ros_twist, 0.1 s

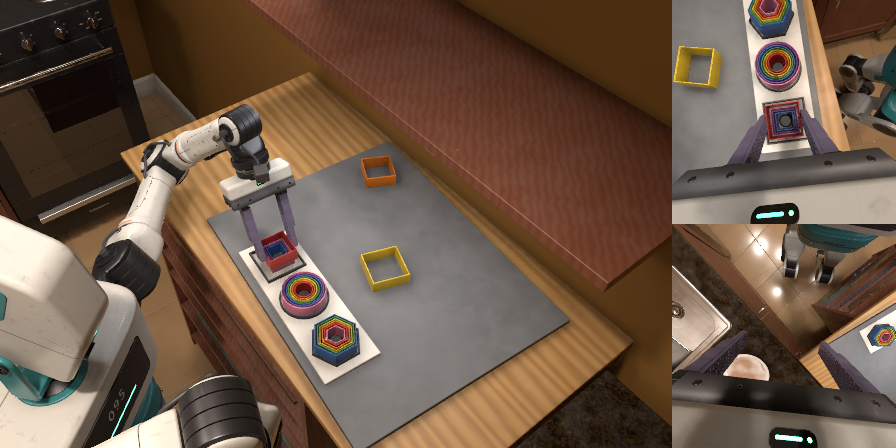R 418 -139 1173, 0 0 -100, 0 100 0, 128. L 273 406 963, 26 -27 -93, -72 -69 0, 59. Base. Camera 553 -322 1911, -14 64 -75, 98 21 0

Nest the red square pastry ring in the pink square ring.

right_twist: {linear: {x: 0.000, y: 0.000, z: 0.000}, angular: {x: 0.00, y: 0.00, z: 0.00}}
right_gripper: {position: 0.128}
left_twist: {linear: {x: 0.002, y: 0.000, z: -0.052}, angular: {x: 0.00, y: 0.00, z: 0.00}}
left_gripper: {position: 0.074}
cmd_vel: {linear: {x: 0.000, y: 0.000}, angular: {z: 0.00}}
